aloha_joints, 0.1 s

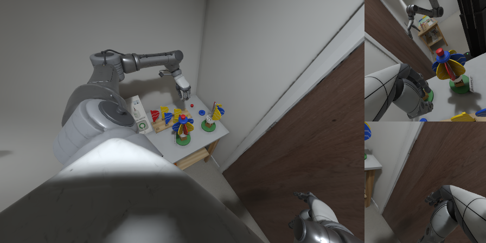R joints -11 13 -15 143 0 -94 18, 409 -263 1021, 0 0 -100, 100 0 0, 104, tips 9 -10 133, 25 112 135, 7 113 135, -11 113 131. L joints 37 74 -43 85 119 -74 -87, 553 470 1036, 3 -2 -100, 6 100 -1, 19, tips 16 -33 134, 26 -68 135, 7 -68 135, -11 -43 71. Torso joints 914. Base. Head 43 54. Camera 107 53 1603, 43 40 -81, 69 -73 0
[0.639, 1.293, -0.758, 1.476, 2.074, -1.294, -1.517, 0.18, 0.016, -0.033, 0.134, 0.026, -0.068, 0.135, 0.007, -0.068, 0.135, -0.011, -0.043, 0.071, -0.184, 0.235, -0.265, 2.503, -0.004, -1.643, 0.310, 1.00, 0.009, -0.010, 0.133, 0.025, 0.112, 0.135, 0.007, 0.113, 0.135, -0.011, 0.113, 0.131, 0.914, 0.000, 0.000, 0.000, 0.757, 0.939]

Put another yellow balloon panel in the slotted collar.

[0.672, 1.162, -0.801, 1.245, 2.010, -1.495, -1.796, 0.18, 0.016, -0.033, 0.134, 0.025, -0.068, 0.136, 0.007, -0.067, 0.135, -0.011, -0.044, 0.070, -0.185, 0.236, -0.263, 2.502, -0.002, -1.643, 0.309, 1.00, 0.009, -0.010, 0.133, 0.025, 0.112, 0.135, 0.007, 0.113, 0.135, -0.011, 0.113, 0.131, 0.914, 0.000, 0.000, 0.000, 0.756, 0.939]
